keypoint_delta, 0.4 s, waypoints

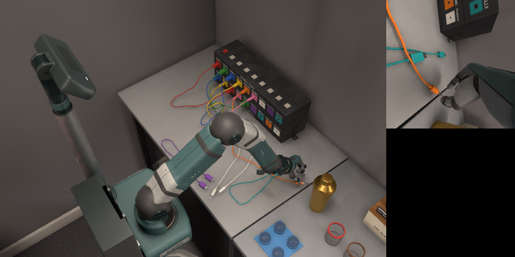R 344 1445 875, 46 85 -26, 49 0 87, 12, tips 15 27 124, 15 66 125, 6 44 74. Base. Camera 1497, -5 78 62, 100 6 0

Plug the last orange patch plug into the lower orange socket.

R460553498578442501567441515t500500501i500500500m500500499 B500500500
